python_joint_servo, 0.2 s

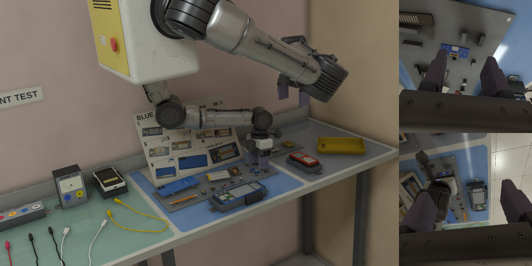R joints 56 12 -71 86 56 -97 66, 508 3 293, 0 0 -100, 0 -100 0, 94. L joints 11 0 -24 73 7 -90 22, 417 97 43, -12 0 -99, -1 -100 0, 51. Torso joints 587. Camera -379 -1037 721, 42 83 -36, 87 -48 -10
right.servo_j([0.978, 0.213, -1.246, 1.504, 0.977, -1.687, 1.158])
right.gripper.move(0.094)
left.servo_j([0.201, -0.009, -0.410, 1.267, 0.120, -1.569, 0.385])
left.gripper.move(0.051)
torso.move(0.587)

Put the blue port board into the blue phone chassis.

left.servo_j([0.299, -0.029, -0.382, 1.087, 0.189, -1.689, 0.328])
